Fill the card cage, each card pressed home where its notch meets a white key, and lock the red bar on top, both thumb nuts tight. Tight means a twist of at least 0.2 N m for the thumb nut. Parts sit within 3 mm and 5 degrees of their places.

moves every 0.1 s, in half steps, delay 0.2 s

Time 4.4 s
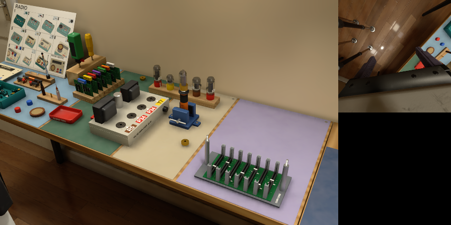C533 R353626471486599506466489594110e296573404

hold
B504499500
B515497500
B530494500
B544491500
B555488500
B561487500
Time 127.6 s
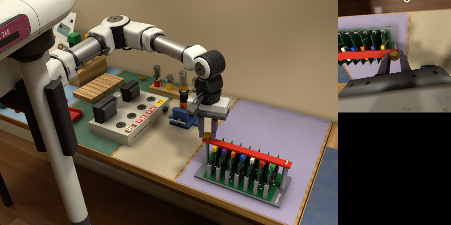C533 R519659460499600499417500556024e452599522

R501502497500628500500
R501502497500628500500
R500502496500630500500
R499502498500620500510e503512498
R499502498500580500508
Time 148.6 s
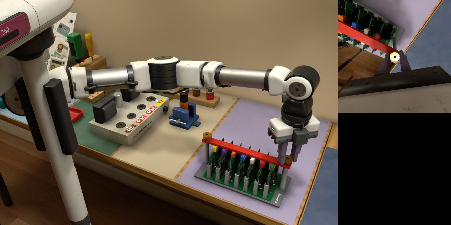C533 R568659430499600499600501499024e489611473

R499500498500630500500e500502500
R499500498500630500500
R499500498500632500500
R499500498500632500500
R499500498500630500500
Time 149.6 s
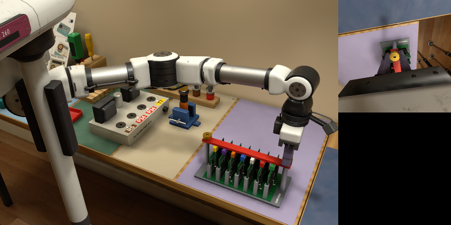C533 R568659430499600499429498430024e489608473

R499502498500632500500
R500502500500632500500
R500502500500632500500
R500502500500630500500e499504503
R500502500500630500500
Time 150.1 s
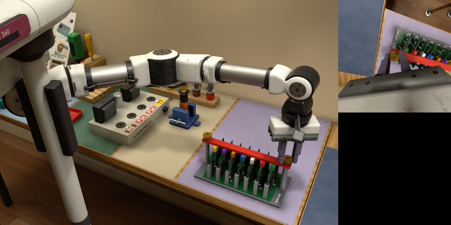C533 R568659430499600499403499523024e489607474

R499502498500628500500
R499502498500628500500
R500502500500628500500
R500502500500630500500
R500502500500622500510
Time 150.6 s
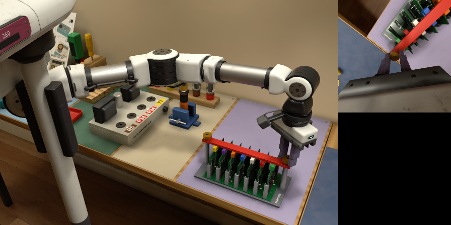C533 R568659430499600499478501598024e489607474

R500502500500580500508
hold
R500500500500506500500
hold
R500500500
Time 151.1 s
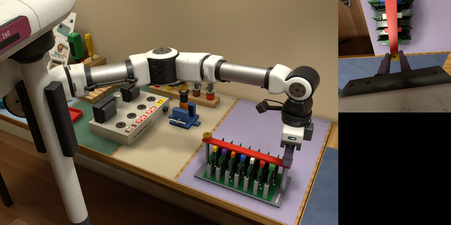C533 R568659430499600499536501593034e489606474

hold
hold
R500500500500450500500
R500500500500400500500e502506499
R500500500500372500500
R499500498500372500500
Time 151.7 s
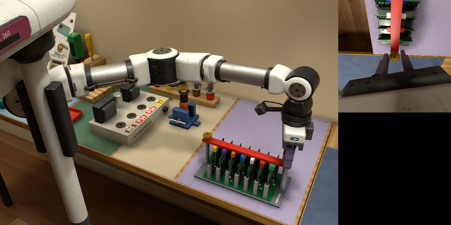C533 R568659430499600499504501600032e489607474

R500500500500372500500
R500500500500372500500
R500500500500370500500
R500500500500370500500e500508500
R500500500500370500500
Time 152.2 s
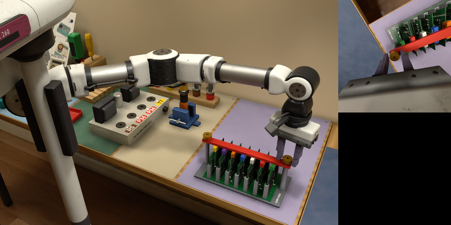C533 R568659430499600499407499537032e489607473

R500500500500372500500
R500498500500372500500
R500500500500372500500
R500500500500370500500
R500500500502370499500
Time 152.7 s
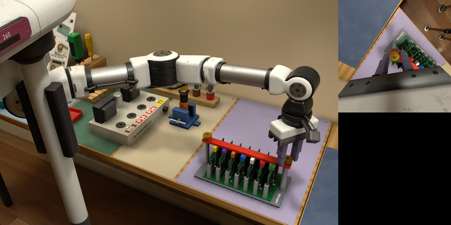C533 R568659430499600499419498442032e489608473

R500500500502370499500
R500500500500372500500
R500500500499372498500
R500500500500372500500
R500500500500370500500
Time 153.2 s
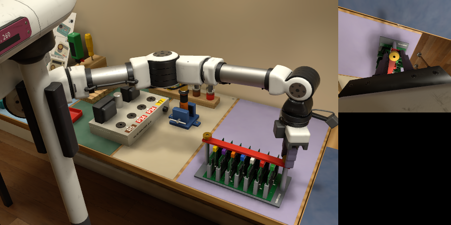C533 R568659430499600499517499401032e489608473

R500500500500370500500
R500500500502372499500
R500500500500372500500
R500500500500372500500
R500500500500370500500
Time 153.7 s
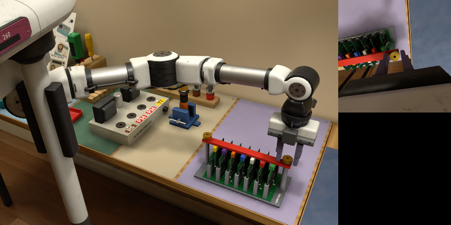C533 R568659430499600499596500472032e489609473

R500500500500370500500
R499500498500380500468
R500500500500422500500
R500500500500466500500
hold
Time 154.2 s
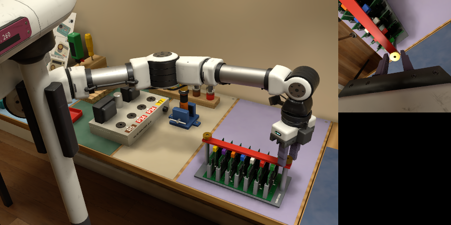C533 R568659430499600499574501567031e489609473

hold
hold
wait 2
R499502498500550500500
R499502498500600500500
R499502498500628500500
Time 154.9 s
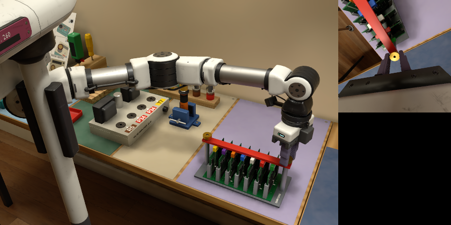C533 R568659430499600499580501560025e489609474

R499502498501630502500
R499502498501630502500
R499502498500630500500
R500502500500632500500
R500502500501630502500
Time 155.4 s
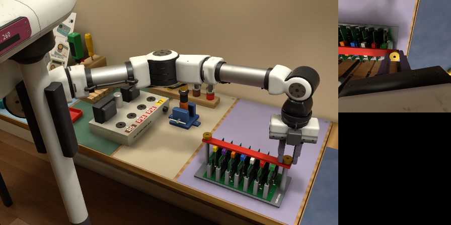C533 R568659430499600499590500456025e489608474

R500502500501630502500
R499502498500628500500
R500502500501628502500
R500502500501630502500
R499502498500630500500
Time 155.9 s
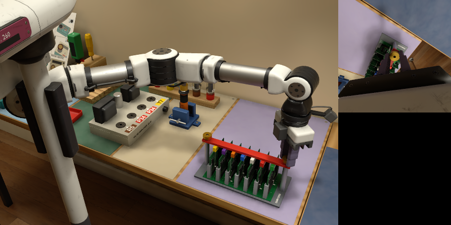C533 R568659430499600499488499401025e489607474

R499502498500630500500
R499502498500628500500
R499502498500628500500
R499502498500630500500
R499502498500630500500
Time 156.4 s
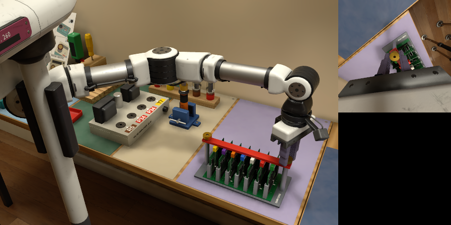C533 R568659430499600498405499468025e489606474

R499502498500630500500e503518498
R499502498500630500500
R499502498500630500500
R499502498500628500500
R499502498500628500500
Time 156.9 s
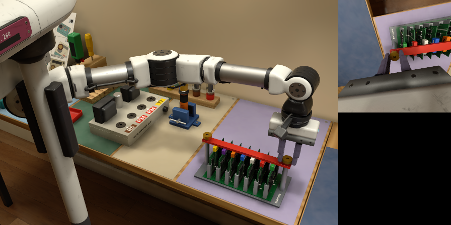C533 R568659430499600499423500563025e489607474

R499502498500630500500
R499502498500630500500
R499502498500620500510
R500502500500578500507
R500502500500534500500
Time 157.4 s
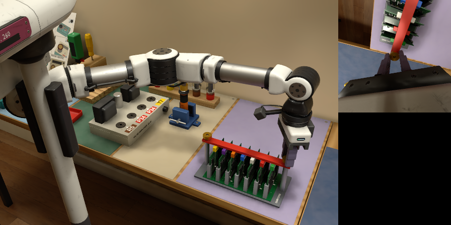C533 R568659430499600499529502596025e489606474

hold
hold
hold
hold
hold
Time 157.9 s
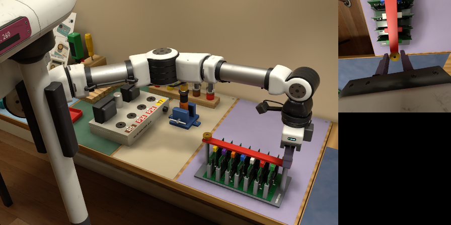C533 R568660430499600499536502593032e489606474

hold
R500498500500450500500
R500498500500400500500e501506502
R500498500500374500500
R499500498500372500500
R497502499500370500500
R498500501500370500500
